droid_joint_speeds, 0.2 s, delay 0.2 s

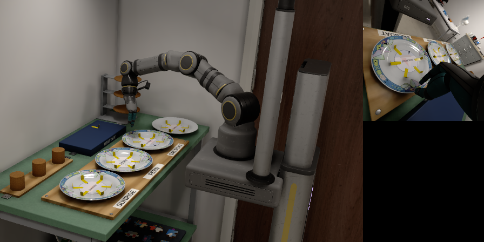R joints 32 62 22 51 0 90 -135, 518 -136 62, 6 -13 -99, -47 87 -14, 4, tips 12 27 104, 13 52 105, 6 37 62. Torso joints 540. Base. Camera -234 1490 731, 30 -89 -34, -94 -34 8

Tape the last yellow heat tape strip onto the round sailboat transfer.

[-0.06, -0.23, -0.18, 0.37, 0.37, -1.00, 1.40, 0.95, 0.000, 0.000, 0.000, 0.000, 0.000, 0.000, 0.000, 0.000, 0.005, 0.000, 0.000, 0.000, 0.00]
